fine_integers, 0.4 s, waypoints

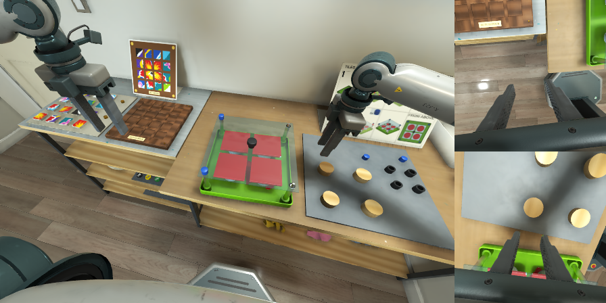R 576 -243 135, 0 1 -100, -100 0 0, 40. L 431 389 257, 0 0 -100, 0 -100 0, 60. Base. Camera 131 14 582, 63 11 -76, 17 -99 0
57609,-24337,13521,-22194,22157,116,3986,43081,38895,25694,31385,-29,30,6007,0,0,0

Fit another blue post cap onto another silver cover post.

63589,-39330,11572,-22196,22186,16,3986,43076,38855,25737,31400,-33,20,6008,-2,3,3
